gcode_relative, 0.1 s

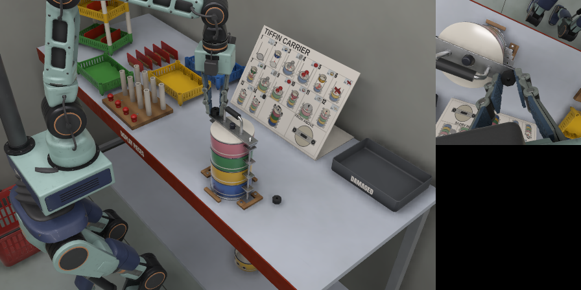R 368 -244 247, 0 0 -100, -61 79 0, 24. Base. Camera -319 -1124 1011, 48 61 -63, 78 -62 0

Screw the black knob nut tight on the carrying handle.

G91 G1 X0.0 Y0.0 Z0.0 A0.0 B0.1 C-11.2 S0.1
